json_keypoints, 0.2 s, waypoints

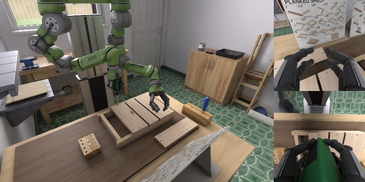R 255 30 212, 2 3 -100, -5 100 2, 18, tips 21 -16 144, 18 18 145, -18 16 145, -18 -17 145. L 565 159 186, 76 -29 -58, -36 -93 0, 30, tips 18 23 147, 18 -23 147, -18 -23 147, -18 23 147. Base. Camera 1023 -323 700, -71 48 -52, 57 82 -1
{"right": {"points": [252.1, 26.7, 332.1, 255.6, 10.8, 211.7, 253.8, 48.7, 212.6], "thumb": [21.1, -15.6, 143.9], "index": [18.4, 18.4, 145.5], "middle": [-18.4, 16.0, 145.2], "ring": [-18.4, -16.9, 145.1]}, "left": {"points": [473.2, 193.6, 255.2, 555.8, 135.5, 185.8, 573.5, 181.7, 185.9], "thumb": [18.2, 22.6, 147.0], "index": [18.4, -23.0, 146.7], "middle": [-18.4, -22.7, 146.7], "ring": [-18.4, 23.1, 146.7]}, "base": [0.0, 0.0, 0.000]}

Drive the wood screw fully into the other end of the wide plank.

{"right": {"points": [251.6, 24.8, 318.1, 254.4, 16.1, 197.8, 253.6, 39.2, 198.4], "thumb": [18.5, 19.2, 120.5], "index": [18.4, -34.7, 103.5], "middle": [-18.4, -34.5, 103.2], "ring": [-18.4, 34.1, 103.3]}, "left": {"points": [474.3, 194.0, 254.7, 556.7, 135.8, 185.2, 574.5, 182.1, 185.2], "index": [18.4, -23.3, 147.3], "middle": [-18.4, -23.0, 146.8], "ring": [-18.4, 22.9, 146.9]}, "base": [0.0, 0.2, 0.000]}
